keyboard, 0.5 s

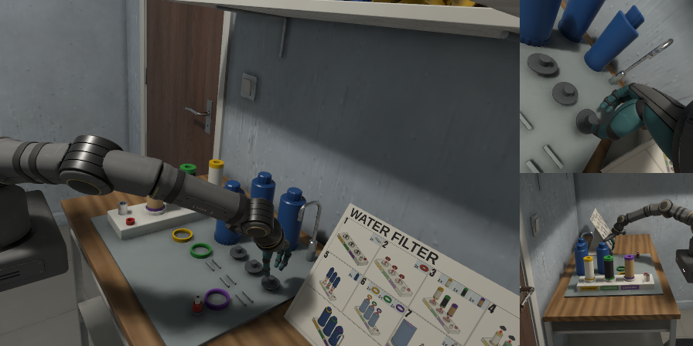R 100 538 690, 0 100 0, 66 0 75, 31, tips 13 18 104, 20 61 105, 5 61 105. Base. Camera 608, 5 39 92, 99 -12 0

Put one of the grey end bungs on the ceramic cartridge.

> a1 f22 w4
